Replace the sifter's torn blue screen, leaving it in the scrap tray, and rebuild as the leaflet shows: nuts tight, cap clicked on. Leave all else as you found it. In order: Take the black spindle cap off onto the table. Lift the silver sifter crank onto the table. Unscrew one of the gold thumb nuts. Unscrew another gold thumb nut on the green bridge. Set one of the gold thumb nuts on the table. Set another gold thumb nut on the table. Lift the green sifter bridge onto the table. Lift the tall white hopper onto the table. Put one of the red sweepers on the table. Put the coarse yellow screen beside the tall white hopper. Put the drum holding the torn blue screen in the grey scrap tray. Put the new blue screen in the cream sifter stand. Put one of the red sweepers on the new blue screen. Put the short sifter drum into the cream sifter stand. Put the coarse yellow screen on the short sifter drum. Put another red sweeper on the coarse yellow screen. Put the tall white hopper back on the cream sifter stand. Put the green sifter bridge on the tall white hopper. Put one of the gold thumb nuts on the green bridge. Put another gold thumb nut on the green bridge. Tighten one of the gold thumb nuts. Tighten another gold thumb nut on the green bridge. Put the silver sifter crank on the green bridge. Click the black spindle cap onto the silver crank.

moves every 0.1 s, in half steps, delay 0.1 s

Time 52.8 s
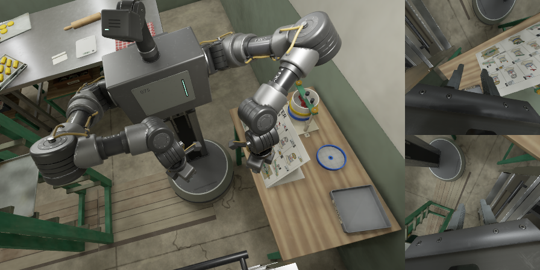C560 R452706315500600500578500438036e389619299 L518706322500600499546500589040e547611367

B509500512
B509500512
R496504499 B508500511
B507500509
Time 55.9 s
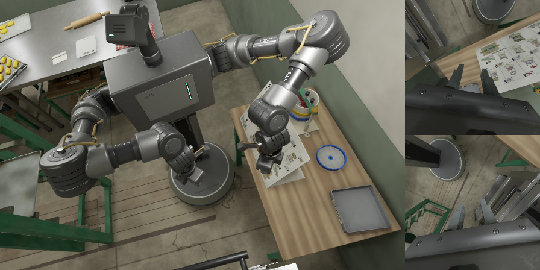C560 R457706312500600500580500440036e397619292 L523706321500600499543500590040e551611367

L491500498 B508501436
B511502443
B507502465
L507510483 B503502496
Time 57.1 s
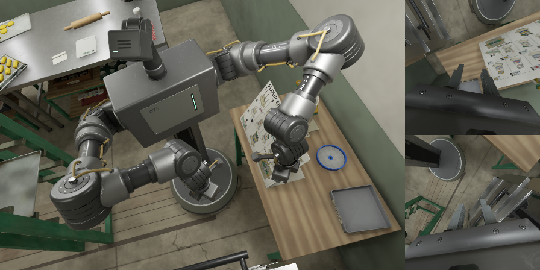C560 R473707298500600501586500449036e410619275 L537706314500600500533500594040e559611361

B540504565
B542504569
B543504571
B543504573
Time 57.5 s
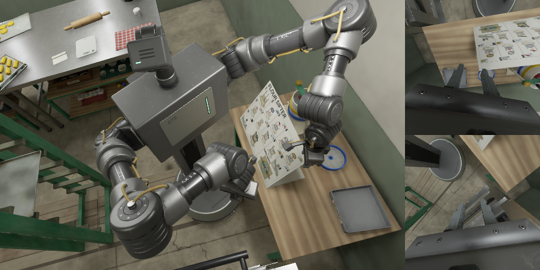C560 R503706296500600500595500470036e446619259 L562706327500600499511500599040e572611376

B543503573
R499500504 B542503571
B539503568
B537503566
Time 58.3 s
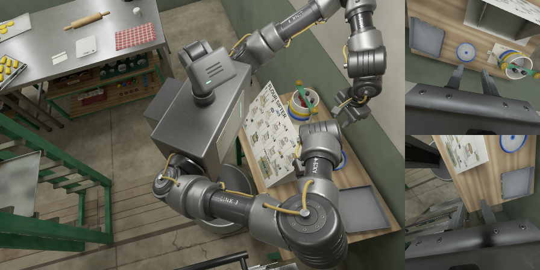C560 R558706312500600500599500513036e525618258 L599706365500600499468501595040e587611419

R490502479 B518501529
B513500522
L497500490 B508500513
R496502499 L496500499 B504500507
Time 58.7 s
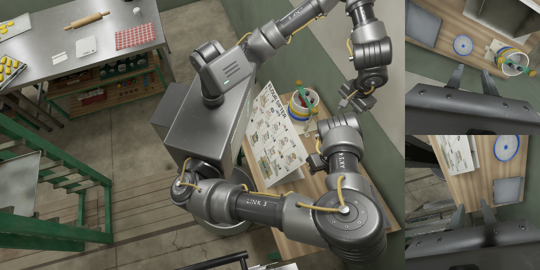C560 R568707314500600501598500521036e542618259 L605706370500600500460500592040e588611426

B501500508
B499500517
R490498510 B499500530
R495500503 B499500541
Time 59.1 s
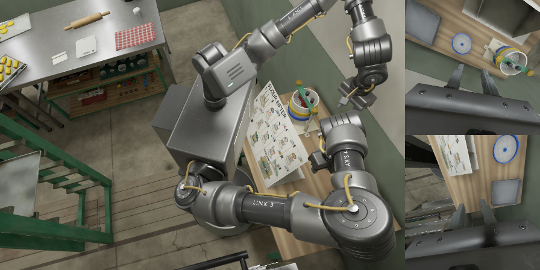C560 R569706318500600500597500524036e545618262 L604706374501600500457500590040e587611429

L501504498 B500500549
R501504498 L500504500 B500500557
R499502501 B500500565
B500500570
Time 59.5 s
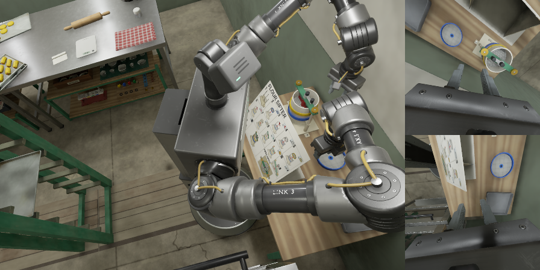C560 R575707332500600501592500538036e557618273 L600706394500600500444500583040e575611445

B500500575
R492500503 B499500579
B499501581
L496500498 B499501580
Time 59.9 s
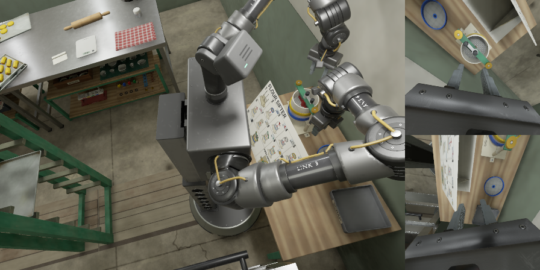C560 R577706357500600500581500558036e573618294 L588706422500600500427500568040e553611466

B499501579
B499501577
B500501572
B499501565
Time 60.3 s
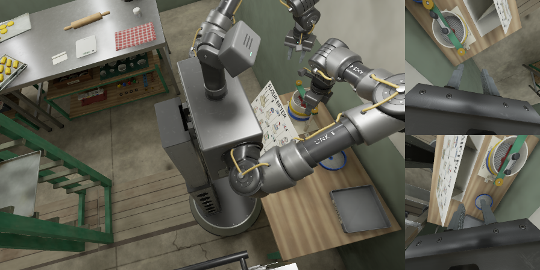C560 R574706381500600500566500575036e585618319 L569706447500600500413500550040e525611481

B499501557
B499501548
L499500494 B500501540
B499501529
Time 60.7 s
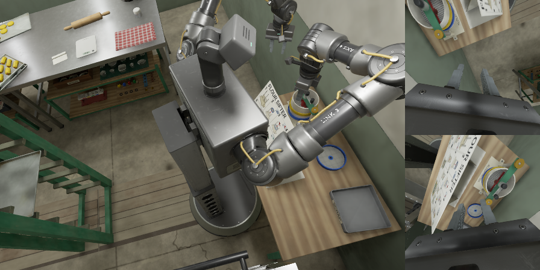C560 R568706397500600500553500585036e589618340 L553706462500600500406500535040e502611489

L500502496 B499501517
R499502494 L499502494 B499501507
L500500494
hold
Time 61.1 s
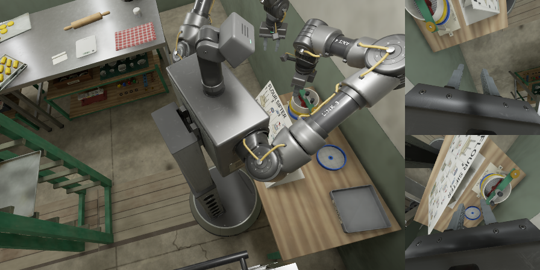C560 R566706401500600500549500587036e590618346 L548706465501600500405500531040e495611490

hold
hold
hold
R509516509 B500500500
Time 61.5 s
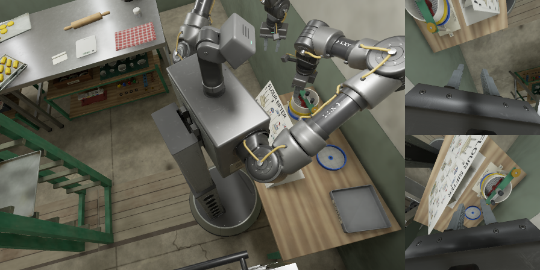C560 R566706400500600500549500587036e590618346 L549706465500600500405500531040e495611490

R524532520
R545544539500502500500
R560548555500504500500
R567556563500506498500
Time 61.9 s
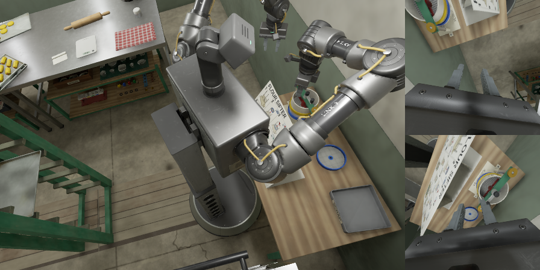C560 R572712406499600500549500587036e591622349 L548706465500600500405500531040e495611490

R563564561
R550576548502504498500
R537584533502504498500
R521576516e500558530
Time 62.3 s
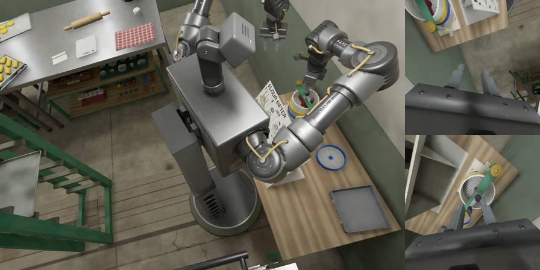C560 R584725417500600500552501585036e590632357 L549706465500600500405500531040e495611490

R508560505e498542522
R500536502
R498520500
hold
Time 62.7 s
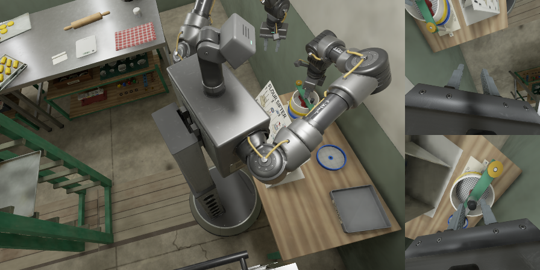C560 R587736419500600500553500585036e591640361 L549706465500600500405500531040e495611490

hold
hold
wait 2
R494500496
R492500499
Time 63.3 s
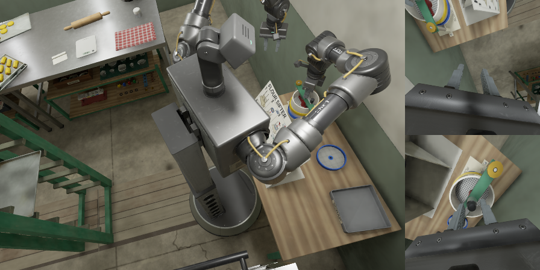C560 R587736419500600500553500585036e591641361 L549706465500600500405500531040e495611490

hold
hold
hold
R496502496500500500464
hold
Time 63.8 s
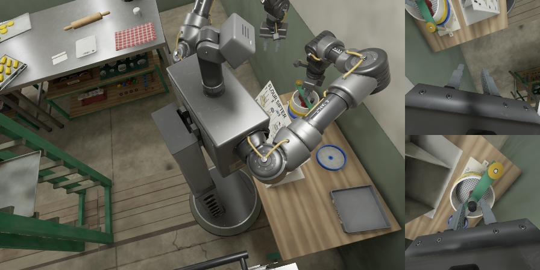C560 R586736419500600500553500585036e591640361 L549706465500600500405500531040e495611490

hold
R498500498
hold
hold
R498498498
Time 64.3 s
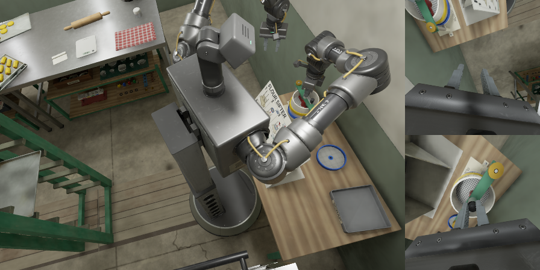C560 R586736419500600500553500585017e591641361 L549706465500600500405500531040e495611490

R498492498
R498482498
R496468498
R498462496500502500500
R501458490
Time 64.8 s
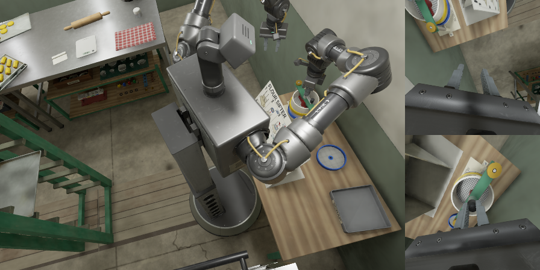C560 R586733419500600500553500585017e590638361 L549706465500600500405500531040e495611490

R516462475500506500500
R534468451500512500500
R553482430500522500500
R564502415500528500500
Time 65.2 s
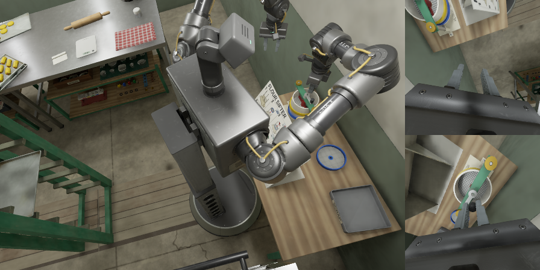C560 R589725415501600500556499583017e592633355 L548706465500600500405500531040e495611490

R565526413498534500500e543520432
R562546419498538500500e540534441
R555564428498542500500e536550451
R547578436500544500500e535564455
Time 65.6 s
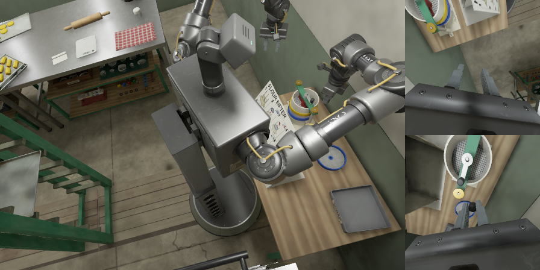C560 R603729399500600500573500568017e601635340 L549706464500600500405500531040e495611490

R540588445500546500500e529574466
R534596453500548500500e524580474
R529604460500548500500e517584487
R524608468500546498500e512586495
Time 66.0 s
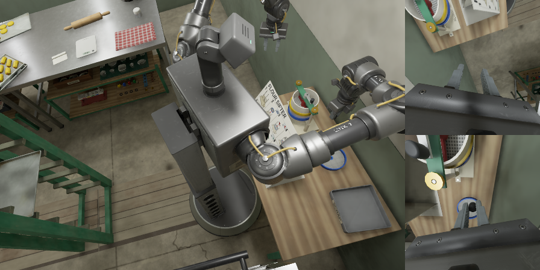C560 R611745388500600500590500543017e607648331 L549706465500600500405500531040e495611490

R516610475500542498500e506586504
R511610481500540498500
R507610485502536500500
R503606492502528500500
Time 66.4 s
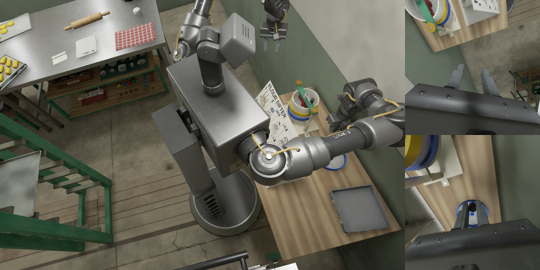C560 R616767382500600499599500514017e609664330 L549706465500600500405500531040e495611490

R502594494500520498500
R498574496500514498500
R496550498500508498500
R496530500
